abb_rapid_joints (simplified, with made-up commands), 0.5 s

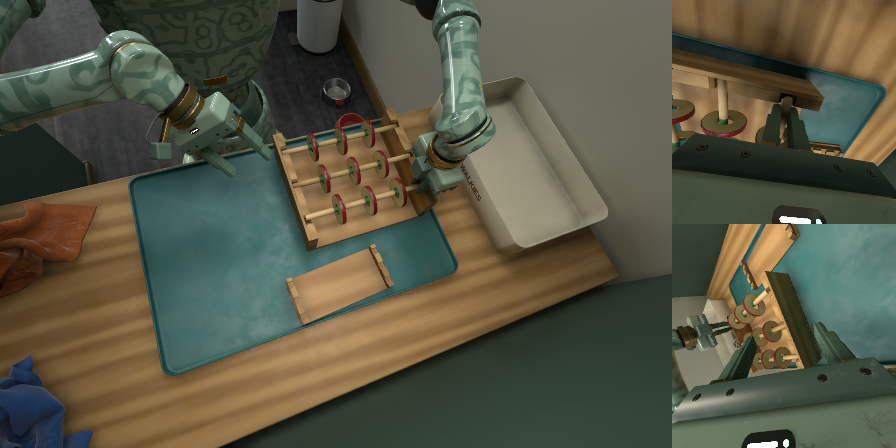R joints 101 31 -79 117 91 -78 -50, 519 11 987, 41 51 -75, -18 -76 -62, 80. L joints 111 43 -101 66 130 -104 -35, 626 354 902, 0 0 -100, 100 0 0, 10. Torso joints 222. Base. Camera 843 -2 1527, -28 22 -93, 34 93 12
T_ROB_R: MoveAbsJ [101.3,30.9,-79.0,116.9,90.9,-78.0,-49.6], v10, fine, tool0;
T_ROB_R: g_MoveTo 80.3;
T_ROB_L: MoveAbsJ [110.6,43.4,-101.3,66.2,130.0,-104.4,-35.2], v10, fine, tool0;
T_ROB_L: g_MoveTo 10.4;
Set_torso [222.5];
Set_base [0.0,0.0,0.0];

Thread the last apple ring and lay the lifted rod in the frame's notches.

T_ROB_L: MoveAbsJ [109.7,43.2,-103.5,66.2,128.8,-100.3,-37.2], v40, fine, tool0;
T_ROB_L: g_MoveTo 0.5;
Set_base [0.0,-0.1,0.0];
